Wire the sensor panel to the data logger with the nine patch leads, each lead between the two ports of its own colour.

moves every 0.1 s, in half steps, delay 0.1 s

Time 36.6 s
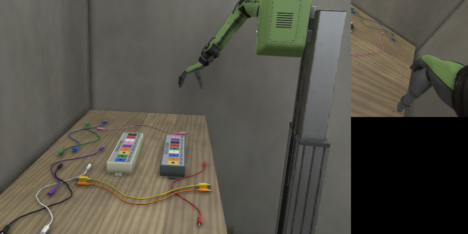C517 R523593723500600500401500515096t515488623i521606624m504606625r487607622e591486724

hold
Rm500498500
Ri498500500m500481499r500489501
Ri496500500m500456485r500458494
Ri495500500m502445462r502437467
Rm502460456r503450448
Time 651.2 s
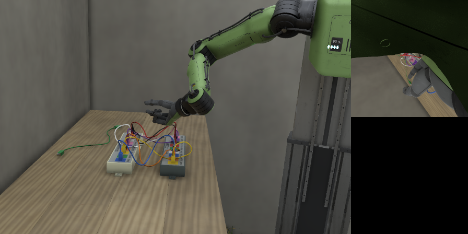C517 R478582552405488530506585552016t515525625i515569626m507544574r490540566e527536585

R454494488458526534500
R454494488458526532500
R454494488458528532500
R454494488458528532500
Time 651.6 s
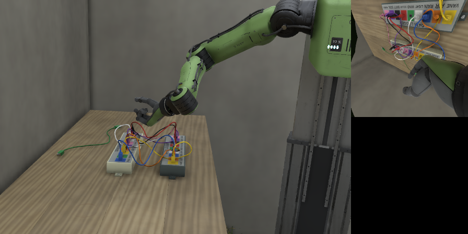C517 R468580551419478554490597524016t515525625i515569626m507544574r490540566e525539579

R452494488458526532500
R452492488458528532500
R452492490458528532500
R454492490458528532500
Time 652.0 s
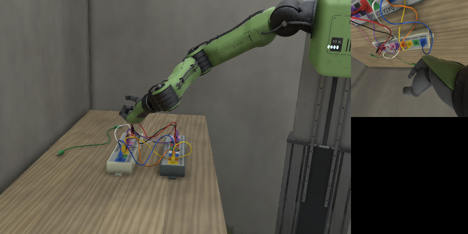C517 R459579549439481577468595497016t515525625i515569626m507544574r490540566e523542572

R452490490458528532500
R452490490458528532500
R452490492458528532500
R452490492458528530500
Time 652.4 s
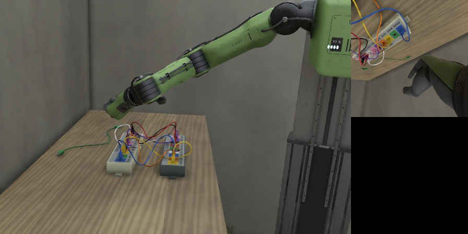C517 R449578548461496592443580479016t515525625i515569626m507544574r490540566e520542565

R452488492458528530500
R452488492458528532500
R454488494458528532500
R454486496458530530500
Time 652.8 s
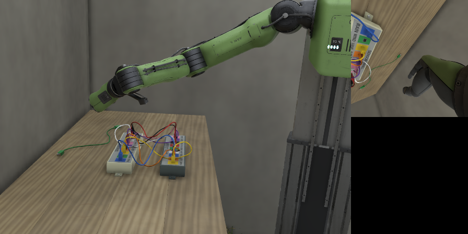C517 R439576547481520596421555473016t515525625i515569626m507544574r490540566e517541558

R452486496458530530500
R452486496458528532500
R454486498458528530500
R458484498460526528500
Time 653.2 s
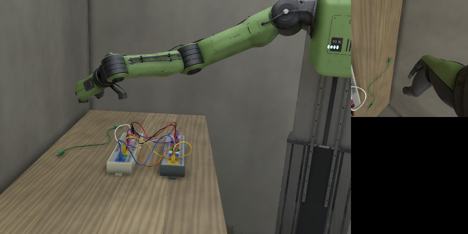C517 R429574546494547588406527479016t515525625i515569626m507544574r490540566e514537552

R464486498464522526500
R472490500472518520500
R478492500478514516500
R488494500
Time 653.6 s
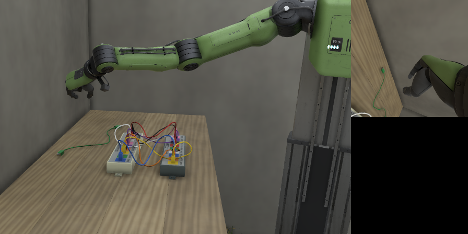C517 R421573546498568573400505493016t515525625i515569626m507544574r490540566e511533547

hold
R500500500500500500500
hold
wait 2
B499500493
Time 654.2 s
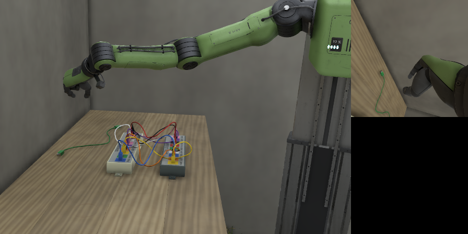C517 R420572546498572570400500496016t515525625i515569626m507544574r490540566e511533547

B497500479
B495500463
R500498508 B492500450
B490501440
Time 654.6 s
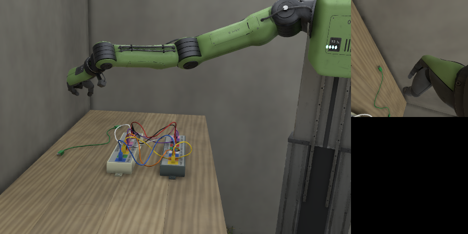C517 R421572558501571570400501501016t515525625i515569626m507544574r490540566e512533555

B489501432
R502500502 B489501428
B489501427
B489501430
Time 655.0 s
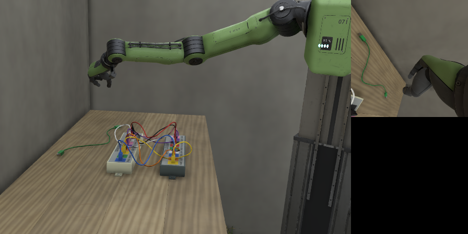C517 R431572605515571568402501521016t515525625i515569626m507544574r490540566e520533583

B490501436
B492501445
B493501456
R500498494 B495500470
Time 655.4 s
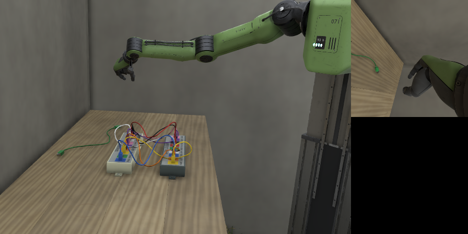C517 R450572648528572564408501540016t515525625i515569626m507544574r490540566e533533608

B497500485
R498498494 B503500495
R498500494 B512500495
B524500489
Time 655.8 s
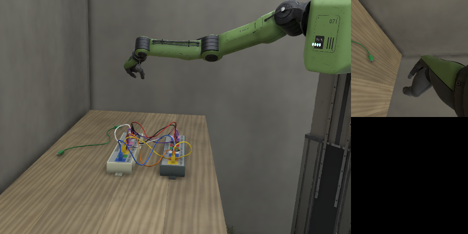C517 R457572659532572562411500545016t515525625i515569626m507544574r490540566e537533615

B536500482
B546499477
R496502498 B554499472
R498500500 B560499470
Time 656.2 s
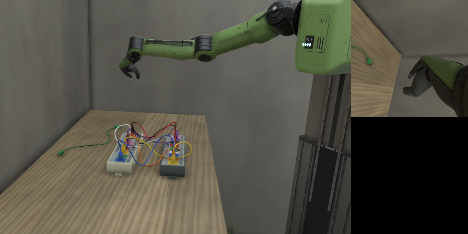C517 R451572659535572560413500549016t515525625i515569626m507544574r490540566e529533612

B564498468
B565498466
B563498468
B560498471
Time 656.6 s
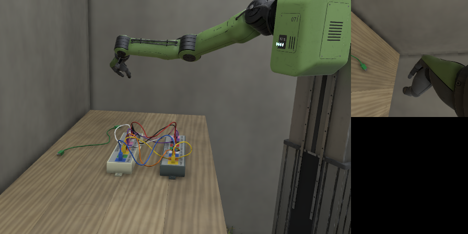C517 R441572661541571557418500558016t515525625i515569626m507544574r490540566e514533607

B554499473
B546499478
B536499481
R504498500 B525500487
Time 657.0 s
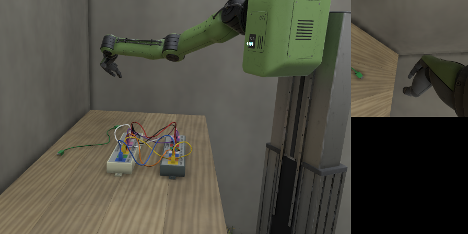C517 R430572663545571553423501564016t515525625i515569626m507544574r490540566e499533603

B514500494
hold
hold
hold
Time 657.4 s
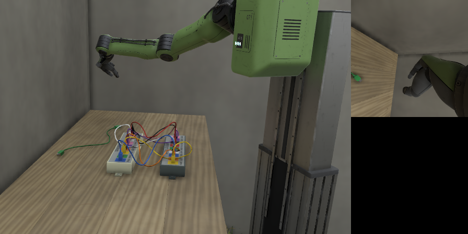C517 R428572664547571552425501566016t515525625i515569626m507544574r490540566e495533602

hold
hold
hold
R500506500
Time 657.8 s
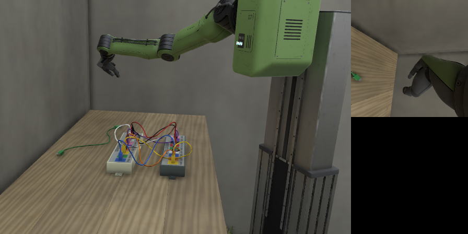C517 R428572665547572552425501566016t515525625i515569626m507544574r490540566e495533602

R502514500e500516500
R502526500e500530500
R498538500e500540500
R498546500e500544500
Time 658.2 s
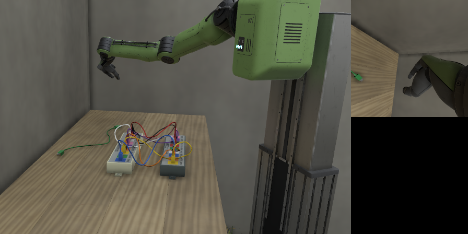C517 R429576665547572552425501566016t515525625i515569626m507544574r490540566e495536602

R500554498e500548498
R500554498e500548498
R500548500e500546500
R500544500e500544500
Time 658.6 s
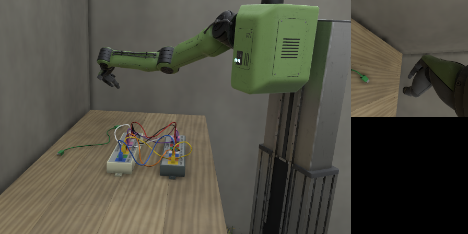C517 R428587664546572552425501566016t515525625i515569626m507544574r490540566e495547602

R500542500e500544500
R498542500e500544500
R498544500e500544500
R500544500e500544500
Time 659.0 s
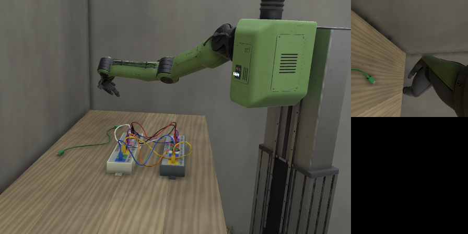C517 R428597665546572552425501566016t515525625i515569626m507544574r490540566e495556602

R500546498e500544500
R500544498e500544500
R500546500e500544500
R500544500e500544500
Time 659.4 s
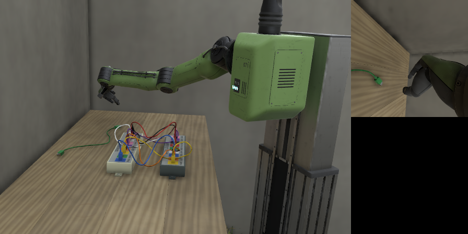C517 R429607664546572552425501566016t515525625i515569626m507544574r490540566e495566602

R498544500e500544500
R498540500e500542500
R500532500e498540502
R500520500e500528502
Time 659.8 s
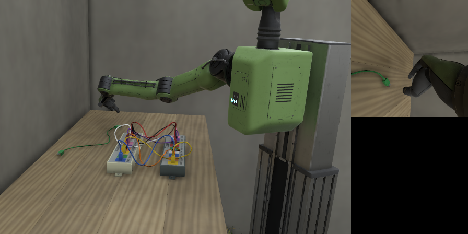C517 R428617665546572552425501566016t515525625i515569626m507544574r490540566e495576602

R500508500
hold
hold
hold
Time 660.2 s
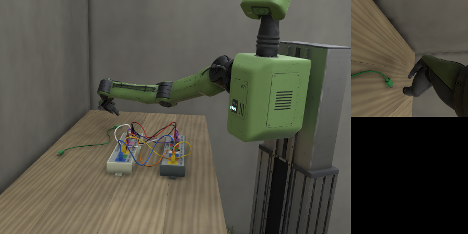C517 R428619665546572552425500566016t515525625i515569626m507544574r490540566e495580602

hold
R504528504500502502500
R510550506498502504500
R508558506498498504500
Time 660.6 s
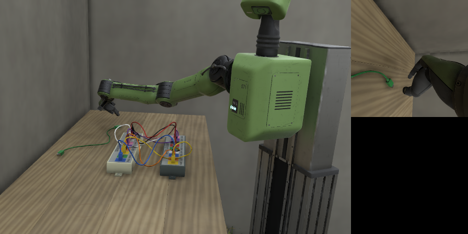C517 R429621665546572552425500566016t515525625i515569626m507544574r490540566e495580602

R502552502498494502500
R502544500498492500500
R502532500500494500500
R500524498500496500500
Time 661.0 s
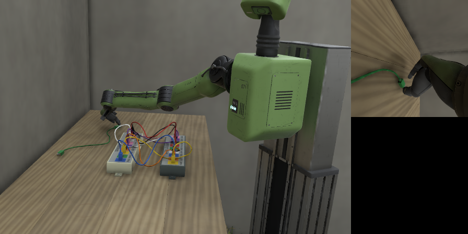C517 R430633666544573552423500564016t515525625i515569626m507544574r490540566e496584601

R500518498498498502500
R500514500
R500512500
R500508500500498500500
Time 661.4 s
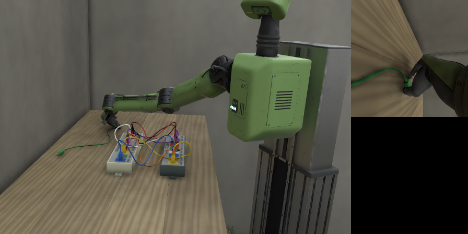C517 R430637666542574552422500563016t515525625i515569626m507544574r490540566e497586600

hold
hold
Rt501505500i501494500
hold
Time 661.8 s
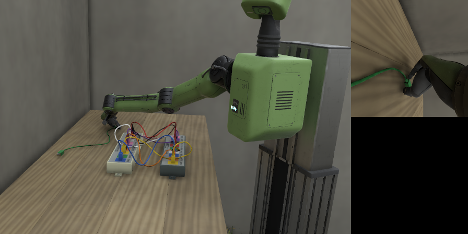C517 R430637666542574553422500562016t514525624i515569626m507544574r490540566e497586600

Rt501506500i501493500
Rt501505500i501491499
Rt501505500i501491499
Rt501505500i501490499
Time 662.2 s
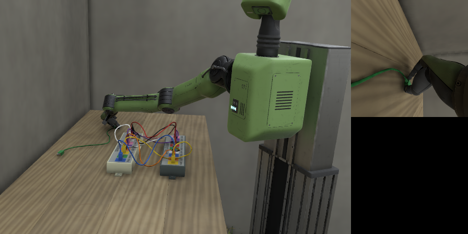C517 R430637666541574553422499562009t514531625i515565626m507544574r490540566e497586600

Rt501505500i501491499
Rt500505500i501490499
Rt501503499i502492498
Rt501509497i502487496m500500498r500500498
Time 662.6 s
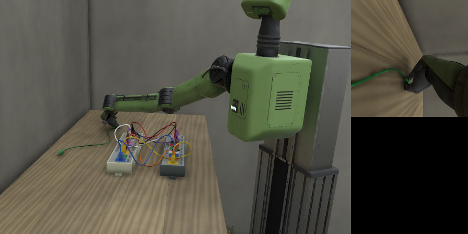C517 R430637666541574553421499562004t514534625i515562627m507544574r490540566e497586600

Rt502514495i503482493m500500497r500500497
Rt502515495i504481493m500500497r500500497
Ri504480493m500500497r500500497
Ri503480493m500500497r500500497
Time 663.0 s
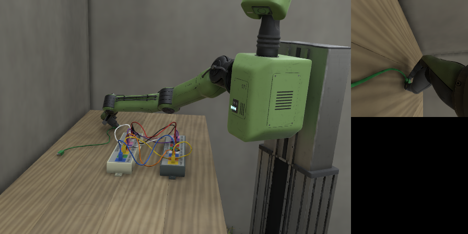C517 R430637666541574553421499562002t515536624i516561627m507544571r490540563e497586600

Rm500500497r500500497
Rm500500497r500500497
hold
R502504498m500500497r500501497
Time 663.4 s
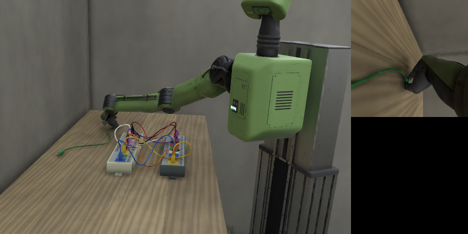C517 R430637666541574553421499562002t515535624i515561626m507544567r490541559e497586600

R502490498e498484498
R502470500m500500497e498466498
R500454500t502513496i503484495r500501499e498454498
R502454498t501509498i502489497m500501498e498456498
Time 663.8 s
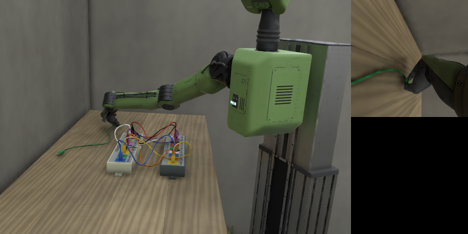C517 R430633666542574553422500562003t515534625i515560626m507544564r490541557e497582600

R502466498t501508498i502490497m500501500e500464498
R500484500i501490497m500500501r500500501
hold
Ri501491497
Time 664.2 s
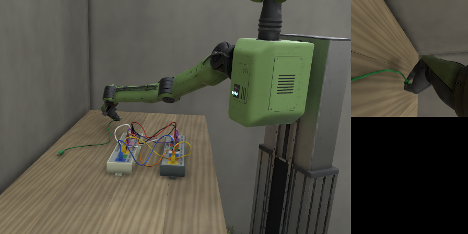C517 R430627666542574553422500562004t515533625i516560626m507545564r490542557e497575600

hold
hold
R500482492498510504500
R498466484496522510500t501513496i502487496
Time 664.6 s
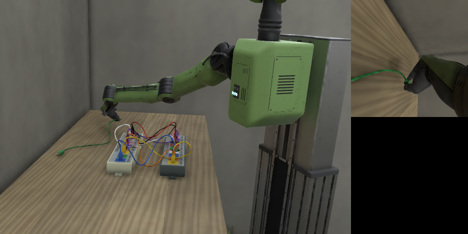C517 R430627666542574552422500563004t515533625i515560626m507545564r490542557e497575600

R498458482496530520500t502517494i503483494
R500458486498534528500m500500499r500501499
R502462490500536532500
R502468494502536534500
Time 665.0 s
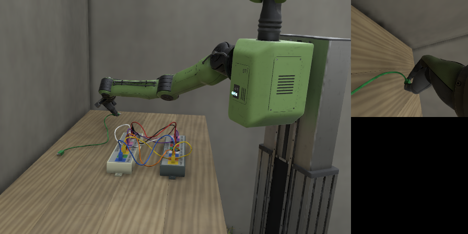C517 R429618662540582541440489579003t515534625i516560626m507545564r490543557e496573601

R504472496504536534500
R506472496504536534500
R506474496504534534500
R508476498506534534500
